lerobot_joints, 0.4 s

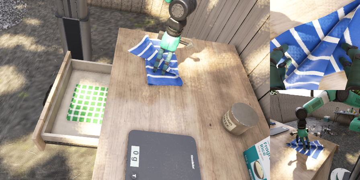R joints -56 70 52 0 59 74, 422 543 309, -1 0 -100, 95 -30 -1, 117, tips 18 -66 147, 18 66 147, -18 66 147, -18 -66 147. Torso joints 914. Camera 1038 372 863, -62 8 -78, -5 99 14
{"j1.pos": -56.2, "j2.pos": 69.8, "j3.pos": 51.8, "j4.pos": 0.3, "j5.pos": 58.6, "j6.pos": 73.7, "grip.pos": 93, "thumb_x.pos": 18.3, "thumb_y.pos": -66.4, "thumb_z.pos": 146.8, "index_x.pos": 18.4, "index_y.pos": 66.2, "index_z.pos": 146.8, "middle_x.pos": -18.4, "middle_y.pos": 66.1, "middle_z.pos": 146.7, "ring_x.pos": -18.4, "ring_y.pos": -65.7, "ring_z.pos": 146.9, "t1.pos": 914.5}

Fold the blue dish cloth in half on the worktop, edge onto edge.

{"j1.pos": -55.4, "j2.pos": 68.3, "j3.pos": 56.1, "j4.pos": 0.1, "j5.pos": 55.7, "j6.pos": 74.0, "grip.pos": 92, "thumb_x.pos": 18.3, "thumb_y.pos": -66.3, "thumb_z.pos": 146.8, "index_x.pos": 18.4, "index_y.pos": 66.4, "index_z.pos": 146.7, "middle_x.pos": -18.4, "middle_y.pos": 66.3, "middle_z.pos": 146.7, "ring_x.pos": -18.4, "ring_y.pos": -66.0, "ring_z.pos": 146.8, "t1.pos": 914.4}
